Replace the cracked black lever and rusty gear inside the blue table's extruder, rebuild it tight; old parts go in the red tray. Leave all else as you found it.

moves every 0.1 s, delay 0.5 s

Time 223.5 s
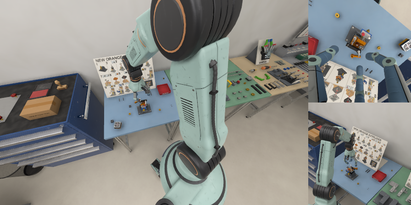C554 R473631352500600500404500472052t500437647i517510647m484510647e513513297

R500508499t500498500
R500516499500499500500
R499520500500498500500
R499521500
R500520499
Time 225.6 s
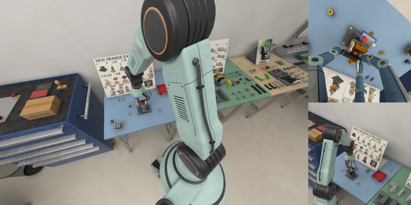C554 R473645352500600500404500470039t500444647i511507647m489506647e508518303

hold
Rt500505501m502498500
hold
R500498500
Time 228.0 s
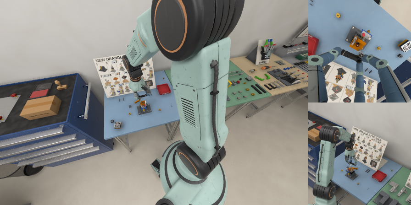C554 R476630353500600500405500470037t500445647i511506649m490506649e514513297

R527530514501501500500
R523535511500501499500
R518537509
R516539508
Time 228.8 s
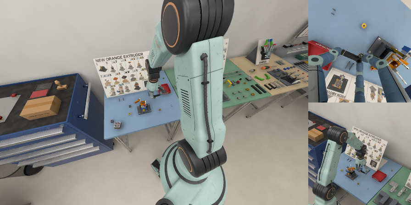C554 R500651365500600499404500472037t500445647i511506649m490506649e517520311

hold
hold
hold
hold
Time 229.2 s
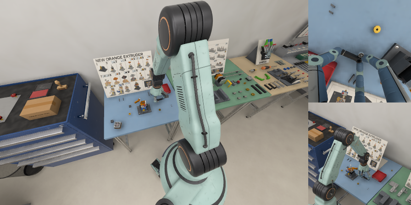C554 R503663367500600500404500473037t500445647i511506649m490506649e516527321

R500501500
hold
R500501500
R500502500
hold
R500501500
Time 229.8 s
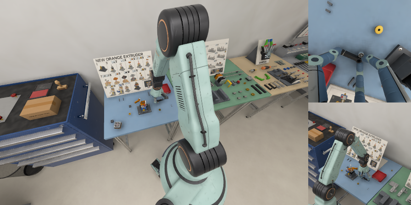C554 R503664367500600500404500473037t500445647i511506649m490506649e515527321

R500501500
R500502500
hold
R500502500
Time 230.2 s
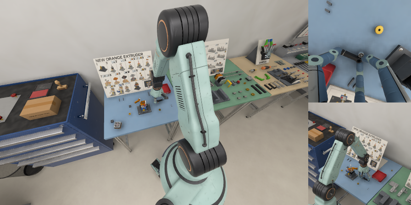C554 R503664367500600500404500473037t500445647i511506649m490506649e515528322

R500500500t500501500m504497498
Rt500502499i499498499
Rt500503499m504496498
Rt500505499
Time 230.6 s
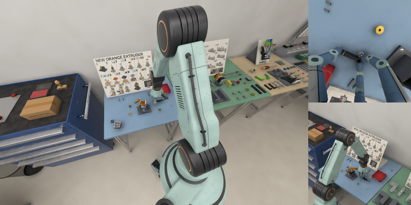C554 R503665367500600500404500473037t500445647i511506649m490506649e515528322

Rt500506500m504496498
Rt500507500
hold
hold
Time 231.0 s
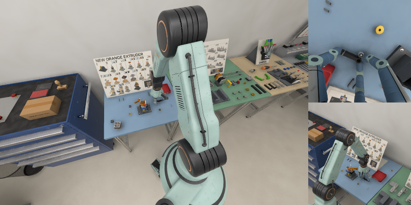C554 R503665367500600500404500473038t500444646i512506649m491506648e515528322

hold
hold
Rt500493499i501502500m498501500
Ri501503500
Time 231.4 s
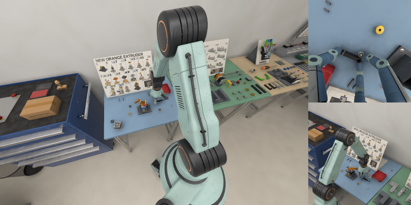C554 R503665367500600500404500473037t500445646i512506649m491506648e515528322

hold
Rt500497500i502502500m498501500
Rt500501501i502501500m498501500
Ri503500500m498501500
Rt500501501m498501500
Ri502500500m498501500
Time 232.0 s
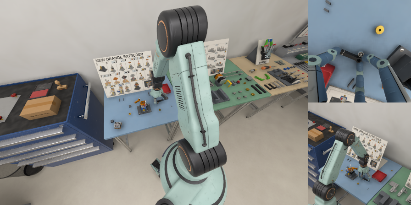C554 R503665367500600500404500473043t500439645i513509649m490506648e515528322

Rm498501500
Rm498501500
Ri500500499m498501500
Rm498501500
R500499500t500501500i499499498m499500498
R500494500
R500489500
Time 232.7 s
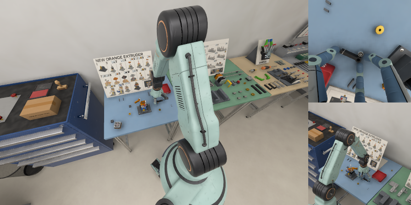C554 R503665367500600500404500473049t500439646i516509648m486509648e515528322

R500484500
R500482500
R500488500
R500496500
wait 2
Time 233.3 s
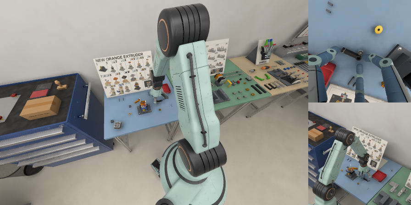C554 R503662367500600500404500473047t500440646i515508647m485509646e516525319

R497492498500502500500t500510500i498499491m502499491
R494482495500505500500t500516500i497499486m502498486
R490472492500507500500m502499488
R486464490500509500500t500512496
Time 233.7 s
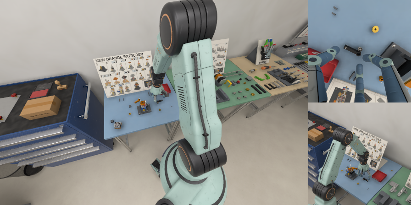C554 R503657367500600500404500473047t500440646i515508646m485509646e517524317

R484460489500511500500t500511491
R483462488499511500500t500512488
R477469483499511500500t500513489
R471479479499511500500t500513494
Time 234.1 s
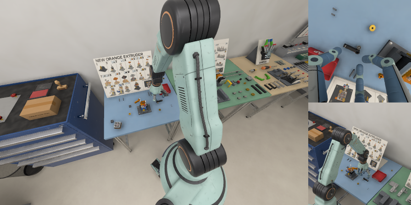C554 R501652365500600500402500478035t500451647i512507636m488507636e517520312

R468489478500511501500t500511498
R470497479500509501500t500508499
R479502485499506500500t500507500
R489504492499503500500t500506500
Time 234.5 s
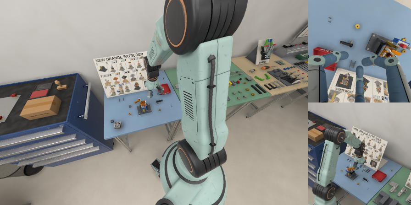C554 R494635360500600501400500494026t500466637i512507633m488507633e518513299

R495503497t500505500
Rt500502499i498499499m502499499
Rt500505497i493496495m507496495
Rt500502500i501500500m499500500
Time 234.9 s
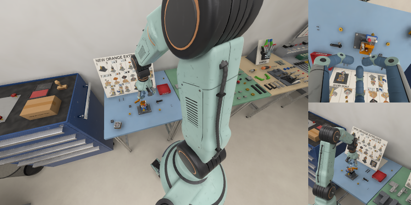C554 R480631351501600501400501510016t500480633i512507633m488507633e516512295

Ri502501501m498501501
R500502500498501501500
R500503501495501502500
R501504501493500502500
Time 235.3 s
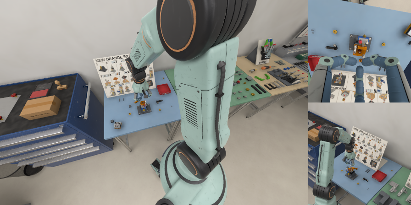C554 R479632350501600500401501510012t500484632i511507632m489507632e516512295

R501505501493500502500
R500506501493500502500
R500506501493500502500
R500506501493500502500
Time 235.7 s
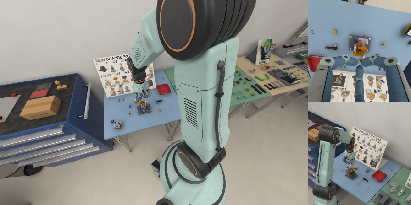C554 R479633350500600498401500511012t500486633i512507632m488507632e515513296

R500507501494500502500
R500512500496500501500
R500517500
R500519500
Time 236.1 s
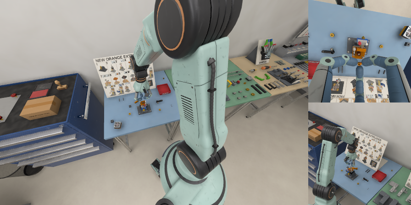C554 R479635350496599486401498512012t500486633i512507632m488507632e514515302

R500517500
R500510500
hold
hold
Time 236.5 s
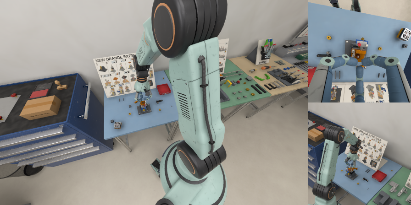C554 R479639350495598480401497512012t500486633i512507632m488507632e512518307

hold
R500502500
hold
R500502500
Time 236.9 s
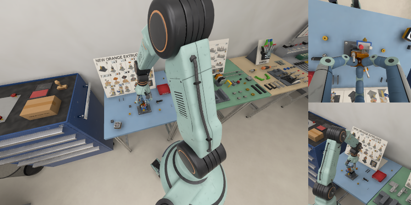C554 R479645350495598480401497512012t500486633i512507632m488507632e511520309

R501502500
R501502500
R500501500
hold
hold
